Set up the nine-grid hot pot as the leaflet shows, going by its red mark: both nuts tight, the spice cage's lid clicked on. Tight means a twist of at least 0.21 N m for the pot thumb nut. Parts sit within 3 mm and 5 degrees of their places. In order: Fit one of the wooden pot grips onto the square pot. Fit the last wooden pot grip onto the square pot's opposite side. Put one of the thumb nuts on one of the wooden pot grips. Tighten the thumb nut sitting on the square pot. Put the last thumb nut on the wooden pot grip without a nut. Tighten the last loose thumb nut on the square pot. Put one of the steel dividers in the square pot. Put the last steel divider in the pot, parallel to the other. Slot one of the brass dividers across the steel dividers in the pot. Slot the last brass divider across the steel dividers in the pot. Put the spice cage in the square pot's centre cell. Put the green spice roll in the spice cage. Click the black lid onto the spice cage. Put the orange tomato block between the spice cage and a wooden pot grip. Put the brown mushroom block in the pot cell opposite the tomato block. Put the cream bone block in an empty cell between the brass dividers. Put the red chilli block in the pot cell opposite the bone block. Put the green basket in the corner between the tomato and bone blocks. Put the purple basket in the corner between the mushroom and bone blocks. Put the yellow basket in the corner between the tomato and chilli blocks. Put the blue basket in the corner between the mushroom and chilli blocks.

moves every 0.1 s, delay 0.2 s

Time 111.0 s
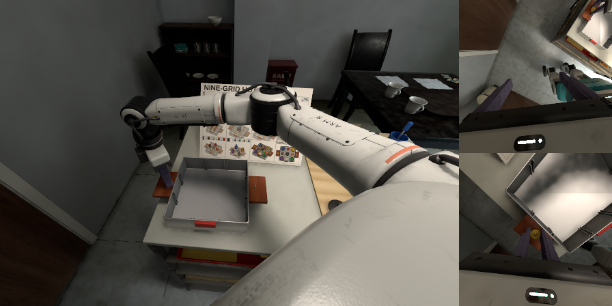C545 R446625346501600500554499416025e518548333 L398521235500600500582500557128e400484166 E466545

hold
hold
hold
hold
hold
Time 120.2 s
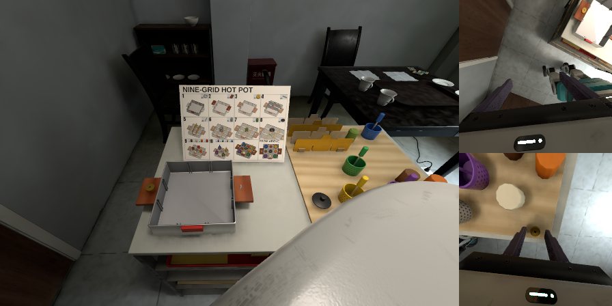C545 R675638312500600499600500498050e626550259 L398521235500600500582500557128e400484166 E466545

hold
hold
R500500500500500500463
hold
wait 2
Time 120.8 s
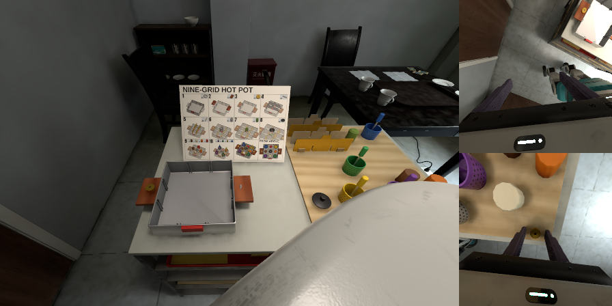C545 R675639312500600500600500498050e626550260 L398521235500600500582500557128e400484166 E466545

hold
hold
hold
hold
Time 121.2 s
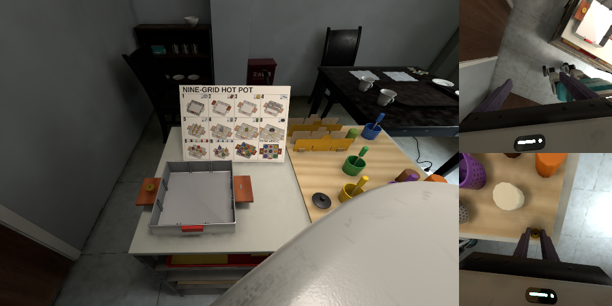C545 R675639312500600499600500498026e626550260 L398521235500600500582500557128e400484166 E466545

R500492500
R500482500
R500468499e501487491
R498457500500499500500
R491454502500496500500
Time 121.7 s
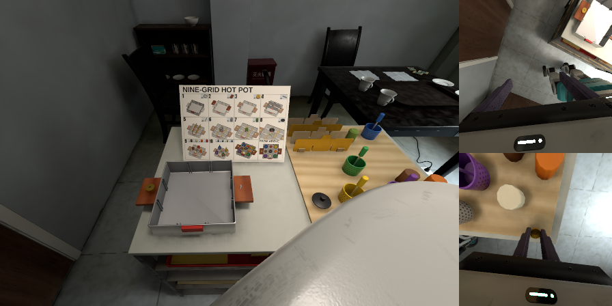C545 R675631312501600500600499498026e626547257 L398521235500600500582500557128e400484166 E466545

R483456503500492501500
R473462505500488501500e499484486
R464468507499484501500
R460475508499482501500
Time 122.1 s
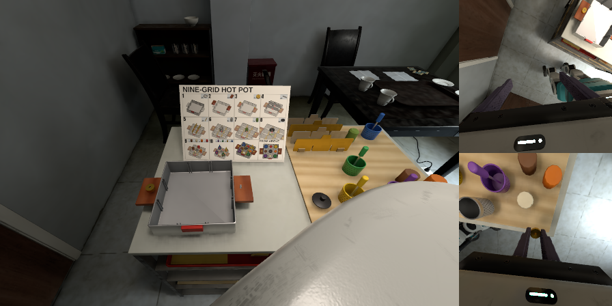C545 R668612314501600500599499510026e626538251 L398521235500600500582500557128e400484166 E466545

R459482509500482501500
R460489509500481501500
R460495509500481501500e499501496
R459499508500482501500e500504499
